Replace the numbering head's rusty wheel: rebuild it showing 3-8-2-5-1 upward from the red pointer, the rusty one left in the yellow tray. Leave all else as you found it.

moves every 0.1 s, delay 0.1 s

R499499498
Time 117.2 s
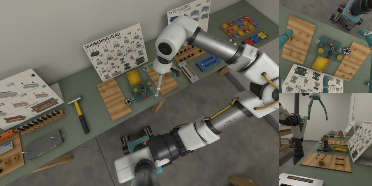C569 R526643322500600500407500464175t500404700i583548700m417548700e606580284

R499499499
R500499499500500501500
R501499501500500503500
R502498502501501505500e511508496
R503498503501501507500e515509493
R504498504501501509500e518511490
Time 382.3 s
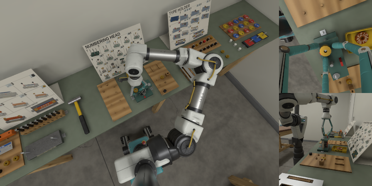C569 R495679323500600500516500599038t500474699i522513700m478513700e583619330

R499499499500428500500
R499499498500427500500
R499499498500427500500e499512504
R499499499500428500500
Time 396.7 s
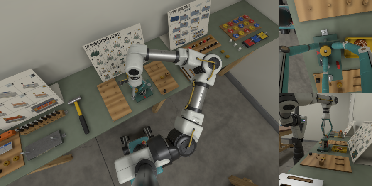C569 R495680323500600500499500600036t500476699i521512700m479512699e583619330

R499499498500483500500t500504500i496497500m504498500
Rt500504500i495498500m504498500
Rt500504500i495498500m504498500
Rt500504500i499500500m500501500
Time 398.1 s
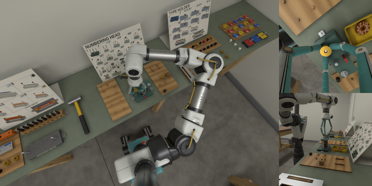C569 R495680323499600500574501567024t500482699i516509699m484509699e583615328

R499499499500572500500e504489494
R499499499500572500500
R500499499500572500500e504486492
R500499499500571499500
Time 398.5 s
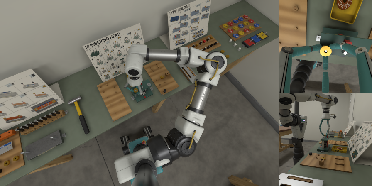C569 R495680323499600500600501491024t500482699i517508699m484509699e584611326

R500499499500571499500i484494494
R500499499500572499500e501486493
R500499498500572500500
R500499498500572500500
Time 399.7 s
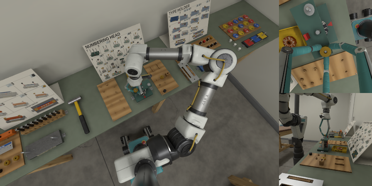C569 R495681324500600500462500407023t500482699i516506699m485512699e583599321

hold
Rt500505499i492500498m506493498
Rt500501500i500500499m500501500
Rt500499500i501501500m499501500
Rt500499500i501501500m498501500
Rt500498500i501501500m498501500
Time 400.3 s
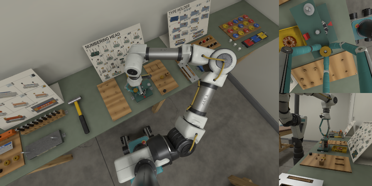C569 R495681324500600500462500407027t500480699i518507699m483512699e583599321

Rt500498500i502502500m497501500
Rt500494500i505504500m496501500
Ri504504500m496501500
Rt500497500i502504500m497500500
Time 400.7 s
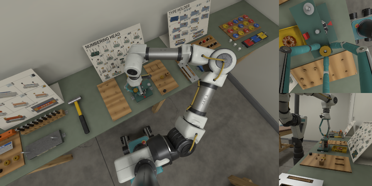C569 R495681324500600500462500407034t500477699i521509699m480513699e583599321

hold
R500493499
R500485498
R506480504501490500500e510498494
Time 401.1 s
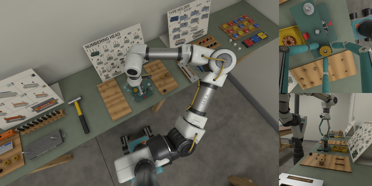C569 R495681324500600500462500407040t500473699i523513699m477513699e583599321

R518483513501471500500e521510496
R529490522500453500500e531520497
R537496528500442500500e536529498
R540498530500438500500e535530497
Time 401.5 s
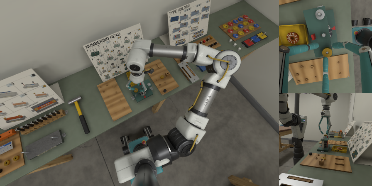C569 R500675327500600500487500401040t500473699i523513699m477513699e588601320

R541499530500436500500e533530496
R540498529501435499500e533528494
R540499529501435499500e529526493
R540499529501435500500e527523491
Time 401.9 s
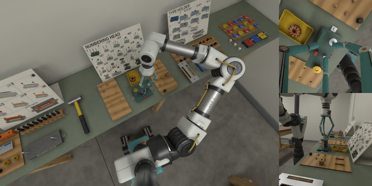C569 R513675338500600500555500417040t500473699i523513699m477513699e599610318

R540499530500436500500
R540499530500435500500
R540499530501435499500
R539503530501435499500
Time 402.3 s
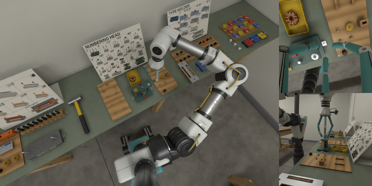C569 R527675350499600500599501485040t500473699i523513699m477513699e609620315

R539508530501435500500e518517490
R537520527500440500500
R532533523500447500500
R524544517501461500500
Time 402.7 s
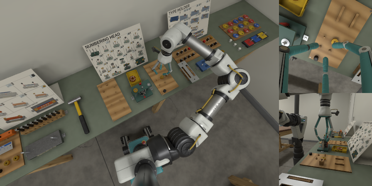C569 R539678358499600500588501547040t500473699i523513699m477513699e613623312

R515551510501475500500
R507549504
R502541500
R499528499
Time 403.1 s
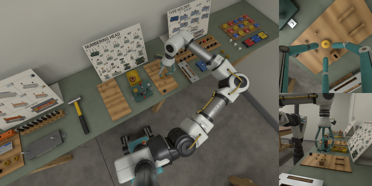C569 R546693363499600500566501575040t500473699i523513699m477513699e617631310

R499515499
hold
hold
hold
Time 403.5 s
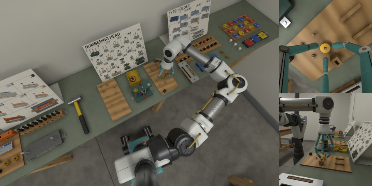C569 R546701363499600500566501575040t500473699i523513699m477513699e618633310

hold
R499504498
R499509498
R499513498e502502499
R499513498t500503500i498499500m502498500
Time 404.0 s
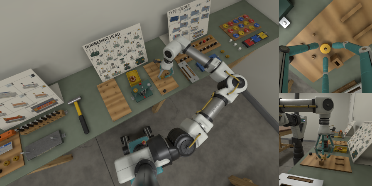C569 R545702363499600500566501575040t500473699i523513699m477513699e618634310

R499509498t500505500i496498500m504497500
Rt500505500i496498500m504498500
Rt500505500i496498500m504498500
Rt500505500i496498500m504498500
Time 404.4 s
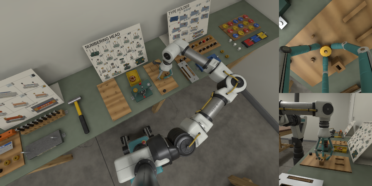C569 R545707363499600500566501575030t500479699i519511699m481511699e618635311

Rt500505500i496498500m504497500
Rt500501500i499499500m501499500
Rt500504498i494496497m507496497
Rt500509497i489493496m512493496
Rt500511496i486492495m515491494
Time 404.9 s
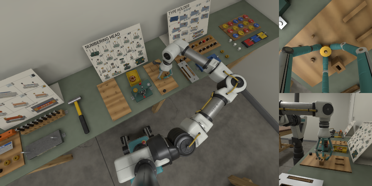C569 R545707363499600500566501575026t500482699i517510699m483510700e618635311

Rm514492495
hold
R500497499m513491495
R500490499i487491495
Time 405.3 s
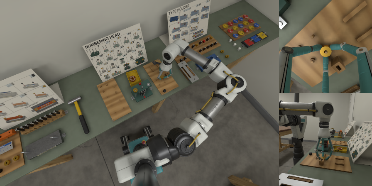C569 R545707363499600500566501575024t500483699i516510699m484510699e618635311

R500481499
R499471498
R499463498500499499500
R498452498500498499500
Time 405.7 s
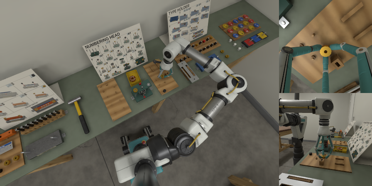C569 R545701363499600500566501575024t500483699i516510699m484510699e617633311

R495443496500494500500e493482502
R487440488500481500500
R479443479500465500500
R470457470500450499500
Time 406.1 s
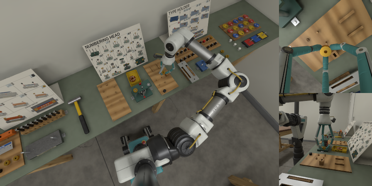C569 R544686362499600500560500580024t500483699i516510699m484510699e616628311

R464471465500440499500e487487508
R460485462500434500500e485491510
R459493461500432500500e486493510
R459497460499432500500e484495512
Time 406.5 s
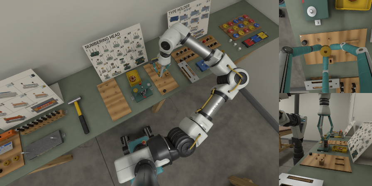C569 R534674352500600500501500600024t500483699i516510699m484510699e611622314

R461499462499434500500e482496513
R466502467499443500500e484498512
R474505475500456500500
R484505484500473500500
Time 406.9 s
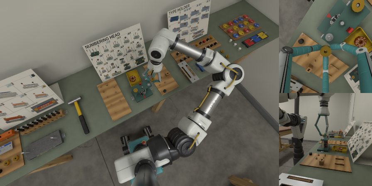C569 R521674340500600500433500574024t500483699i516510699m484510699e604620318

hold
hold
hold
R500498498
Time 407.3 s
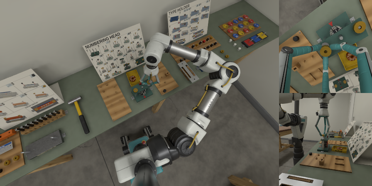C569 R517676336500600500417500556024t500483699i516510699m484510699e602621320

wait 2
R500499498
R499500498
R499502498
R499504498
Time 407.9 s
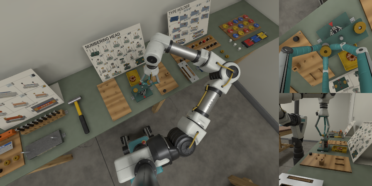C569 R517676336500600500417500556024t500483699i516510699m484510699e602621320

R499505498
R500505499
R500506499
R499506499
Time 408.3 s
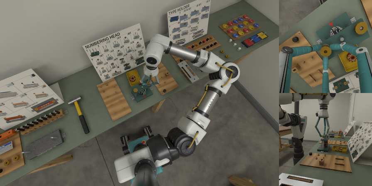C569 R517678336500600500417500556024t500483699i516510699m484510699e602621320

R499505498
hold
hold
hold
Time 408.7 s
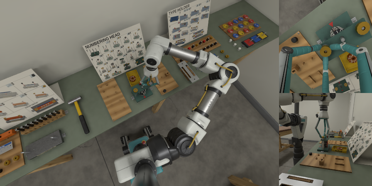C569 R517680336500600500417500556024t500483699i516510699m484510699e603622320

R499498499500508500500t500509498m513490495
R499498499500518500500
R499498499500536500500e503497497
R499499499500551500500
R499499498500563500500
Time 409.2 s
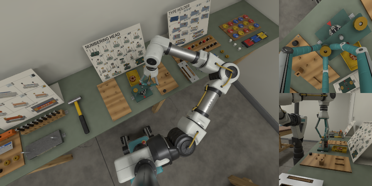C569 R517680336500600500434500575024t500482699i516509699m484510699e603621320

R499499498500567500500e504494495
R499499498500569500500
R499499498500569500500
R499499498500570500500e504494495
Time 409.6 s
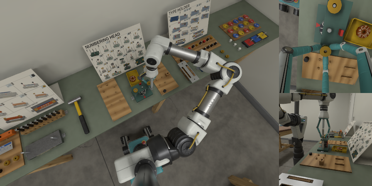C569 R517679336500600500493500600024t500482699i516509699m484510699e603619319

R499498498501570500500
R499498498501570500500
R499499498501569500500e503494495
R499499499500569500500t500510497i487493496m512489495
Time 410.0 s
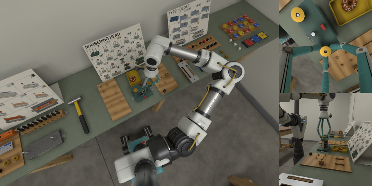C569 R517679336500600500574500567024t500483699i516509699m484510699e603616318

R499499498500569500500
R499499498500570500500e503493495
R499499498500570500500
R499498498500570500500
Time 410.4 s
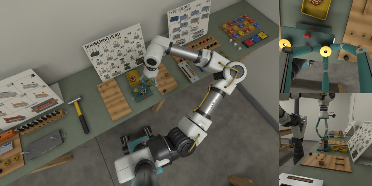C569 R517679336500600500600500495024t500483699i516509699m484510699e603613316

R499499498500570500500e502493495
R499499499500569500500
R499499498500569500500
R499499498500569500500e500492495
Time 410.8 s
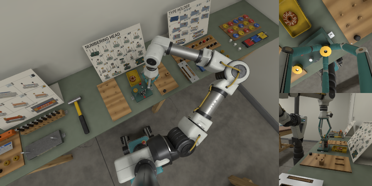C569 R517680336500600500573500432024t500482699i516509699m484509699e603611315

R499499498500570500500
R499499498500570499500
R499499498500570499500e499490495
R499499499500569500500e501496497
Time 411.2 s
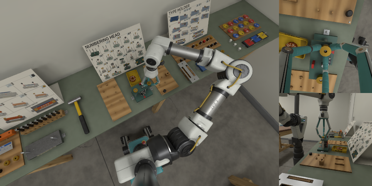C569 R517680336500600500493500400024t500482699i516509699m484509699e602607313

R499499499500569500500
R499499499500569500500
R499499499500570500500
R499499498500570500500e503505500
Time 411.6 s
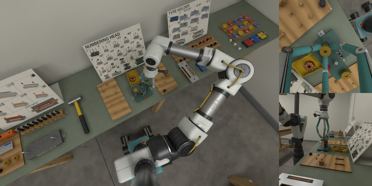C569 R517680336500600500424500435024t500482699i516509699m484509699e602605313

R499499498500566500500t500508498i490495497m508492497
R500499499500548500500t500503499i497498499m503498499
R499499499500527500500t500499500i501500500m500501500
Rt500499500i501501500m499501500
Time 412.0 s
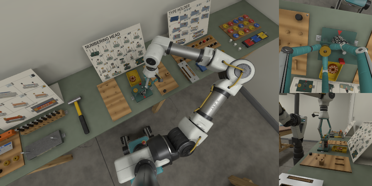C569 R517679336500600499400500493025t500481699i516509699m483509699e603606312

R499499498500499500500t500498500i501501500m499500500
R500499499500477500500t500498500i502502500m498500500
R500499498500454500500t500496500i504502500m496502500
R500499499500437500500t500496500i504502500
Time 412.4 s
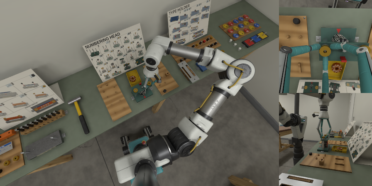C569 R517680336500600500400500496029t500479699i518510699m481510699e603606313

R499498499500431500500e503512505
R499498499500429500500i501501500
R499499498501428500500
R499499498501428500500e503511503
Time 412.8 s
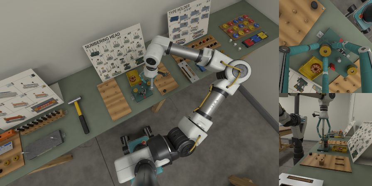C569 R517680336500600499429500429037t500475699i522512699m478512699e603610315

R500499498500428500500
R500498499500428500500
R499499499500427500500e503510503
R499499499500427500500
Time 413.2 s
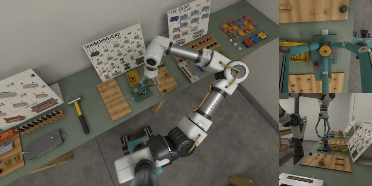C569 R517679336500600500504500400038t500475699i522512699m478512699e603613316

R499499498500428500500
R499499498500428500500e504510502
R500499499500428500500
R500499499500428500500
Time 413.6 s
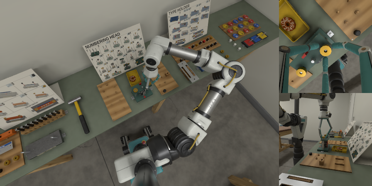C569 R517680336500600500583500444038t500475699i522512699m478512699e603617318

R500499498500428500500e503510502
R499499499500428500500
R499499499500427501500
R499498499500427501500e503509501
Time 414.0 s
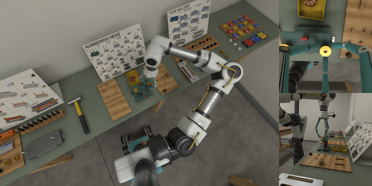C569 R517680336500600500599500512038t500475699i522512699m478512699e603619319

R500499499500428500500
R499498498500428500500
R499499498500428500500e502509502
R499499499500428500500
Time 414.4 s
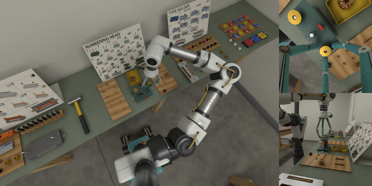C569 R517680336500600500558500582038t500475699i522512699m478512699e603621320

R500499499500428500500
R499499498500428500500e502509502
R499499498500427500500
R499499498500427500500e501506501
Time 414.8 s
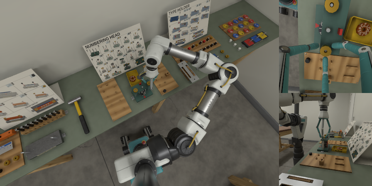C569 R517680336500600500479500598038t500475699i522512699m478512699e603624321

R499498499500431500500t500503500i498499500m503499500
R499499499500450500500t500505500i496498500m505498500
R499499499500472500500t500505500i496498500
Rt500505500i496498500m504497500
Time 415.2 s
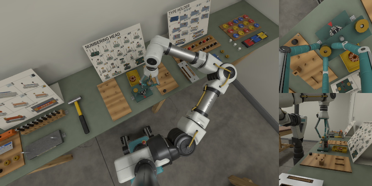C569 R517680336500600499417500556032t500478699i520511699m481511699e602626322

Rt500505500i496498500m504497500
Rt500499500i496498500m501500500
Rt500503499i497498499m504498499
Rt500508497i493495497m509495496
Rt500510497i491495496m511494496
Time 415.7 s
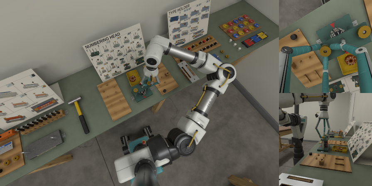C569 R517680336500600499412500548026t500481700i516509700m483510700e602626322

R500499499500512500500
R499499499500534500500t500508498m510494497
R499499499500555500500e504496496
R499499498500567500500i490496497m509492497
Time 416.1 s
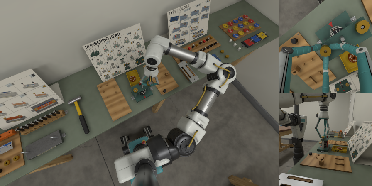C569 R517680336500600499430500572024t500482699i517508699m485510699e602626322

R499498498501571500500
R499499498500572500500e504494495
R499499499500572500500
R499499498500572500500
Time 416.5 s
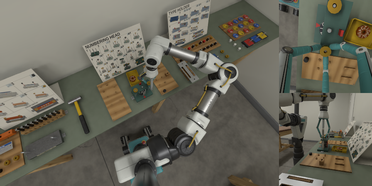C569 R517680336499600500504500600024t500482699i516509699m484510699e603623320

R500498498500573500500e502495496
R500499498500573500500
R500499498500573500500i489496497m510491496e503493495
R499499498500572500500
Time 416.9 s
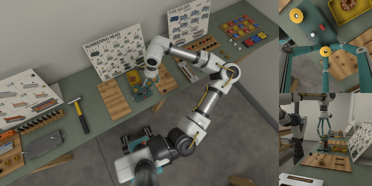C569 R517680336499600500570500572024t500482699i517509699m484510699e603621320

R499499498500572500500t500509497i487496496m511490495
R499499498500572500500t500510497i486495496m512489495e502492495
R499499498500573500500i485494495m513489495
R499498498500573499500t500510497
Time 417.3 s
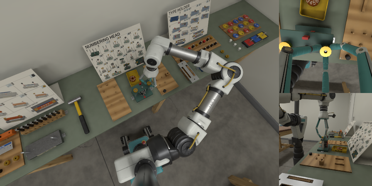C569 R517680336499600500600501498024t500482699i516509699m484509699e603619318

R499499498500573499500
R499499498500572500500e502492495
R499498498500572500500
R499498498500572500500
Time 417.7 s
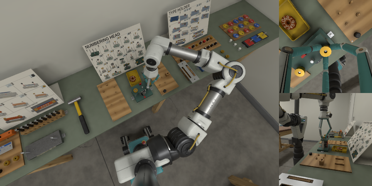C569 R517680336500600500558500418024t500482699i516509699m485509699e603615317

R499499498500573500500
R499499498500573500500e502493495
R499499498500573500500
R499498498500573500500
